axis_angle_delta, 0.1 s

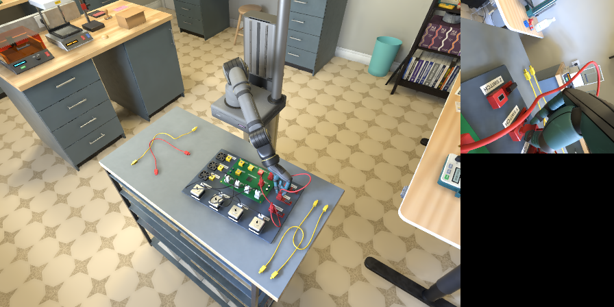R 452 498 905, 34 11 -93, -8 99 9, 2, tips 11 30 104, 13 51 105, 6 37 53. Base. Camera 1003 756 1758, -51 -45 -73, -62 78 -5

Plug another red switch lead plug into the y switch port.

position: 0.0 0.1 -0.1; rotation: -0.10 0.99 0.09 10.6; gripper: 0.0; thumb: 0.4 1.6 -0.6; index: 0.3 -1.7 -0.7
base: 0.0 0.0 0.0
